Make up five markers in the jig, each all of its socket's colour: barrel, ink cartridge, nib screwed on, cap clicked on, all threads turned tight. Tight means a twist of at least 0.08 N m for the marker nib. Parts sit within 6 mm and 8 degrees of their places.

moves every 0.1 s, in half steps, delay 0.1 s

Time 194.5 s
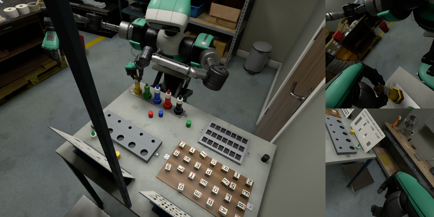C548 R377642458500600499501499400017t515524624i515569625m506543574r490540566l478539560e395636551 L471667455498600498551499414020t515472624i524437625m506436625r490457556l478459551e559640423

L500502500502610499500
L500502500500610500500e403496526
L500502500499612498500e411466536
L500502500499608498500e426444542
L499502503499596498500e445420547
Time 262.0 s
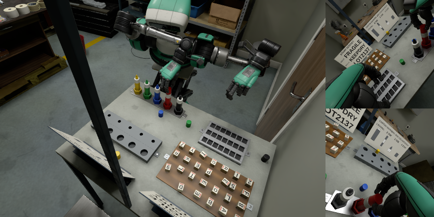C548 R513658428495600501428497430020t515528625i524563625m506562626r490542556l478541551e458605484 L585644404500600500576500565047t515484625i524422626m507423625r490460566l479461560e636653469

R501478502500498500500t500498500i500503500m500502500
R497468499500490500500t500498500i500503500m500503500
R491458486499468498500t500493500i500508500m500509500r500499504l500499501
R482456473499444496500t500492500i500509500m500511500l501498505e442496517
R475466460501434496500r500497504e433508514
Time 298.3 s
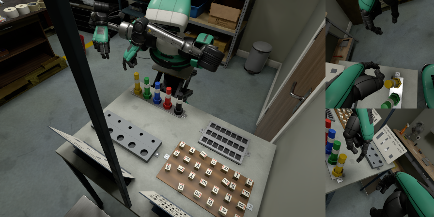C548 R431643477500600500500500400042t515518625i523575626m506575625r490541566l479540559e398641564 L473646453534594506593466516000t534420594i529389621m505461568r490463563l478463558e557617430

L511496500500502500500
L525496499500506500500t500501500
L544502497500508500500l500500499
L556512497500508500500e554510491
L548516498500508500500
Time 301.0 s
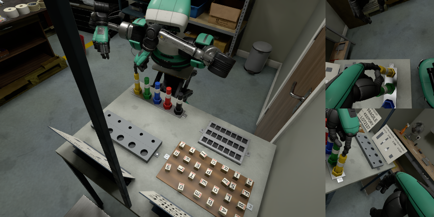C548 R431643477500600500500500400042t515518625i523575626m506575625r490541566l479540559e398641564 L485651452533594504594467508000t533422594i529391622m505460564r490462559l478462554e570622427

L526474484499500496500
L546484473i500499499e542498504
L559496464
L559504462
L539516473
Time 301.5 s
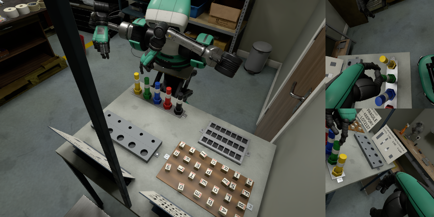C548 R431643477500600500500500400042t515518625i523575626m506575625r490541566l479540559e398641564 L497648445534594503594466508000t533422594i529391621m505460564r490462559l478462554e580623428

L521524488
L508524497500500494500
L504522499500500489500
Rl500499500 L504526501501500485500
L506534500502500482500
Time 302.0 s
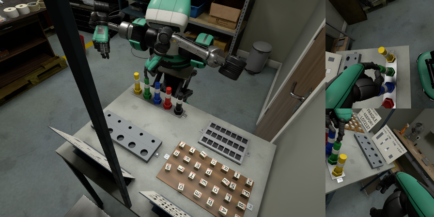C548 R431643477500600500500500400042t515518625i523575626m506575625r490541566l479539559e398641564 L500651443537593503593463508000t533422594i529390621m505460564r490462559l478462554e582625427

L504536499502500482500
hold
Li500502501
L506536498i500502501
L506534498i500502502
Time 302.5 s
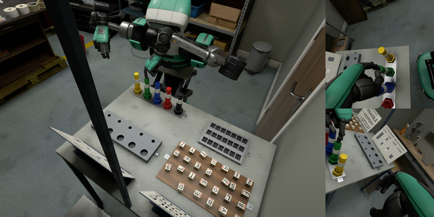C548 R431643478500600500500500400042t515518625i523575626m506575625r490541566l479539559e398641564 L500652443536593504593464508000t533422594i528390621m505460564r490462559l478462554e583626427

L504522499500502487500i500503502
L503508497500502494500i501502501
L503492497501500496500
L507478495499500498500
L522474486i500499500e516486509
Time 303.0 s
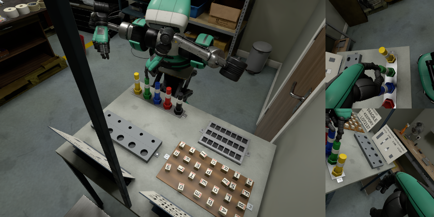C548 R431643477500600500500500400042t515518625i523575626m506575625r490541566l479539559e398641564 L500650442533594504594466508000t533422594i529392622m505460564r490462559l478462554e584626427

L544482474
L557494464i499499499
L559506462
L541516472
L522522486i500499500
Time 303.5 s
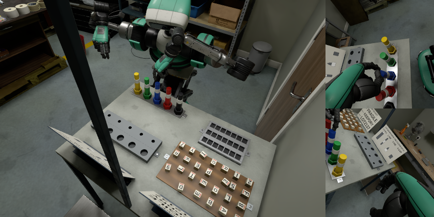C548 R431643477500600500500500400042t515518625i523575626m506575625r490541566l479539559e398641564 L513649434534594503594466508000t533422594i528391621m505460564r490462559l478462554e595629430

L509524497500500494500
L504524501500500489500
L504526501501500485500
L506534498502500482500
L506536498502500482500i501504502
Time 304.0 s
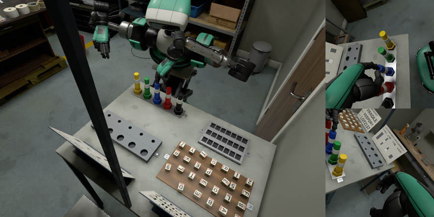C548 R431643478500600500500500400042t515518625i523575626m506575625r490541566l479539559e398640565 L514651434537593503592463508000t533422594i528386620m505460564r490462559l478462554e595630430

Li501505502
hold
Li501507503
Li501507503
L504528499502502482500i501508503
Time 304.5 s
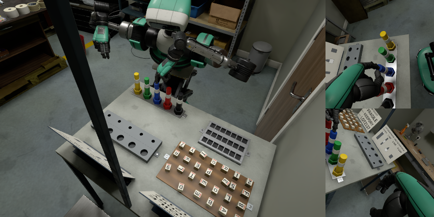C548 R431643478500600500500500400042t515518625i523575626m506575625r490541566l479539559e398641565 L514652434535594504593465508000t533422594i528386620m505460564r490462559l478462554e596631430

L504516499500502489500i501509503
L503500497501500496500i501509503
L503484497499500496500i501507503
L511474494499500496500i500505502
L530476483i499497499e517490511
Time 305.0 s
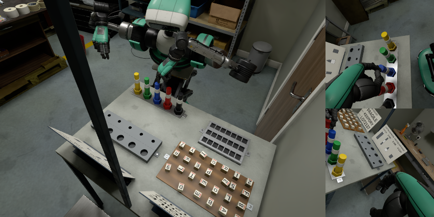C548 R431643477500600500500500400042t515518625i523575626m506575625r490541566l479539559e398641564 L515649433534594504594466508000t533422594i530396623m505460564r490462559l478462554e597631431

L549488470i499495498
L560498461i500495498
L555510465i500497499
L534520477500500500500
L517524489499500498500
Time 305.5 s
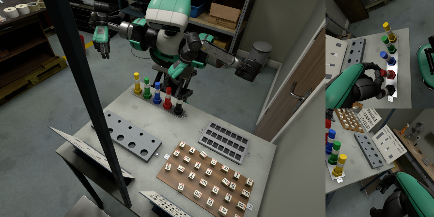C548 R431643477500600500500500400042t515518625i523575626m506575625r490541566l479539559e398641564 L528650425534594504594466508000t533422594i529390621m505460564r490462559l478462554e607634435

L508522497500500494500
L504522499502500489500
L503530501503500484500
L504534499502500482500
L506534498i501502501
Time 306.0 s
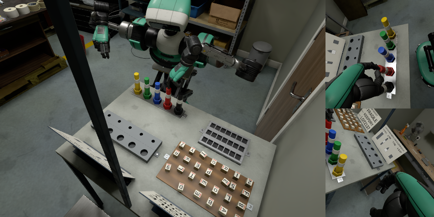C548 R431643478500600500500500400042t515518625i523575626m506575625r490541566l479539559e398640565 L528651425537593504592463509000t533422594i528389621m505460564r490462559l478462554e607634435

hold
L506534498502502482500i502503501
Li502503502
L504534499
Li502503502
L504526499501500485500i502503501
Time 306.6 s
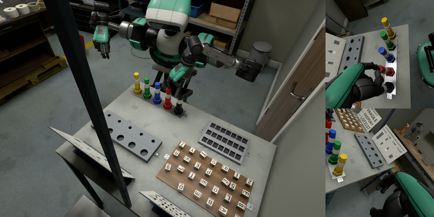C548 R431643478500600500500500400042t515518625i523575626m506575625r490541566l479539559e398641565 L528651425536593503593464508000t533422594i528389621m505460564r490462559l478462554e607635435

L502514499502500493500i502502501
L501498497501502497500
L503482497501502497500
L516474490i500501500
L535478479499500496500i499499499e513492512
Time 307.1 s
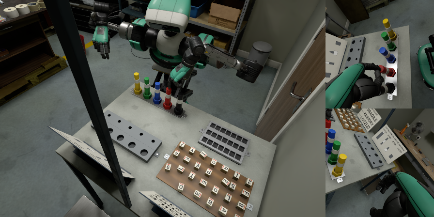C548 R431643477500600500500500400042t515518625i523575626m506575625r490541566l479539559e398641564 L529650424533594504594467508000t533422594i530391622m505460564r490462559l478462554e608635436

L552490468
L560500461
L550512467
L531522480
L514524493499500496500
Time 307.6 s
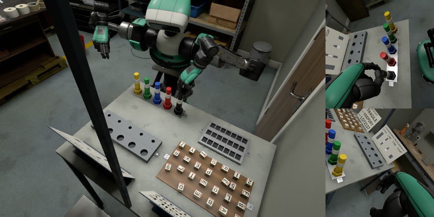C548 R431643477500600500500500400042t515518625i523575626m506575625r490541566l479539559e398641564 L542649416534594504594465508000t533422594i529390621m505460564r490462559l478462554e615637441

L506524498499500492500
L502524499502500489500
L504532499503500484500
L506534498502500482500
L506536498
